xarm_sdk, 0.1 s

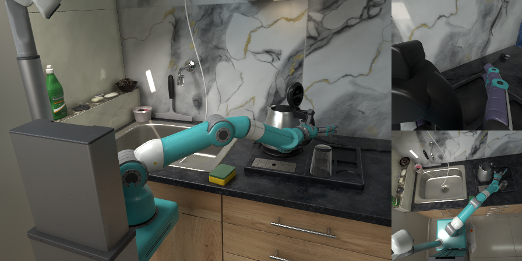R 618 -504 145, 90 -44 -2, -44 -89 -11, 98, tips 0 -58 121, 10 55 126, -10 55 126. Camera -629 -535 594, 85 38 -36, 39 -92 -5
arm.set_servo_cartesian([618.3, -504.1, 144.6, -98.9, -83.8, -107.1])
arm.set_gripper_position(789)
arm.move_thumb(0.0, -57.7, 120.9)
arm.move_index(9.7, 55.1, 126.1)
arm.move_middle(-9.7, 55.0, 126.0)

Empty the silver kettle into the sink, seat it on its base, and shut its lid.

arm.set_servo_cartesian([589.0, -497.4, 145.6, -151.5, -82.1, -54.4])
arm.set_gripper_position(677)
arm.move_thumb(0.0, -46.7, 121.9)
arm.move_index(9.7, 51.9, 124.0)
arm.move_middle(-9.7, 52.3, 123.9)
